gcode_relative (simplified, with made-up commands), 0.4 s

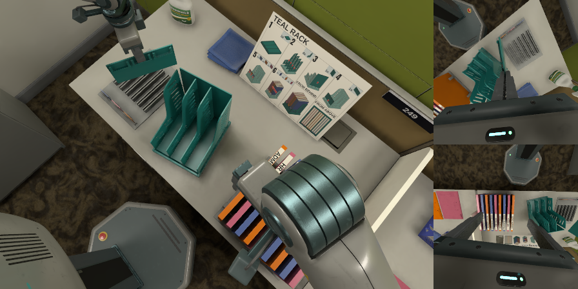R 490 -179 608, 0 0 -100, 0 100 0, 128. L 539 359 397, 1 1 -100, 33 95 1, 3. Camera 413 -141 1139, 17 21 -96, 77 -63 0

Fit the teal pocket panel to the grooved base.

T1 G91 G1 X0.3 Y-0.4 Z-0.1
T2 G91 G1 X-41.6 Y-84.0 Z1.9 A-0.3 B0.2 C-9.3 S0.3
